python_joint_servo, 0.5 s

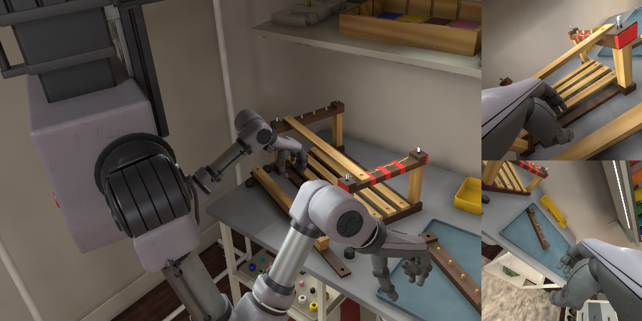R joints 6 8 138 -4 -104 -18, 421 -342 273, 7 -37 -93, 98 18 1, 42, tips 15 18 124, 23 75 126, 5 75 126, -11 40 66, -27 38 59. L joints 8 -3 110 1 -78 1, 521 244 144, 5 -7 -100, -100 0 -5, 35, tips 15 -21 124, 23 -71 126, 5 -72 125, -13 -72 122, -33 -73 110. Torso joints 689. Base. Camera -13 -759 924, 29 79 -54, 91 -41 -11
right.servo_j([0.111, 0.138, 2.414, -0.074, -1.812, -0.320])
right.gripper.move(0.042)
right.move_thumb(0.015, 0.018, 0.124)
right.move_index(0.023, 0.075, 0.126)
right.move_middle(0.005, 0.075, 0.126)
right.move_ring(-0.011, 0.040, 0.066)
right.move_little(-0.027, 0.038, 0.059)
left.servo_j([0.146, -0.051, 1.920, 0.011, -1.368, 0.013])
left.gripper.move(0.035)
left.move_thumb(0.015, -0.021, 0.124)
left.move_index(0.023, -0.071, 0.126)
left.move_middle(0.005, -0.072, 0.125)
left.move_ring(-0.013, -0.072, 0.122)
left.move_little(-0.033, -0.073, 0.110)
torso.move(0.689)
base.move(0.000, 0.000, 0.000)

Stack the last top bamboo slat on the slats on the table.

right.servo_j([0.111, 0.138, 2.414, -0.074, -1.813, -0.319])
right.move_little(-0.027, 0.038, 0.060)
left.servo_j([0.446, -0.036, 1.810, 0.027, -1.568, 0.040])
left.move_little(-0.034, -0.073, 0.110)
